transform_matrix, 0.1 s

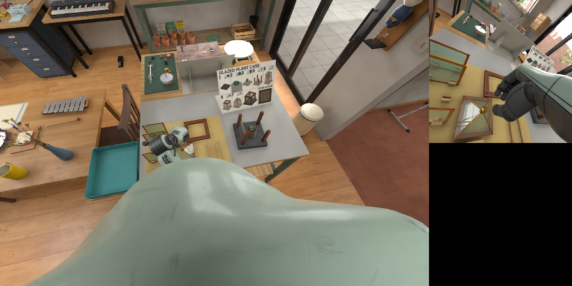R 533 79 171, 4 -3 -100, 88 -47 5, 21, tips 19 36 148, 31 76 150, 8 76 150, -13 48 80. Camera 92 -15 934, 45 -11 -89, -23 -97 0
matrix: 0.468 0.882 0.042 0.533 0.883 -0.468 -0.027 0.079 -0.004 0.050 -0.999 0.171; gripper: 0.021; thumb: 0.019 0.036 0.148; index: 0.031 0.076 0.150; middle: 0.008 0.076 0.150; ring: -0.013 0.048 0.080

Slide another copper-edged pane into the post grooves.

matrix: 0.341 0.940 0.033 0.529 0.940 -0.340 -0.010 0.127 0.002 0.034 -0.999 0.170; gripper: 0.020
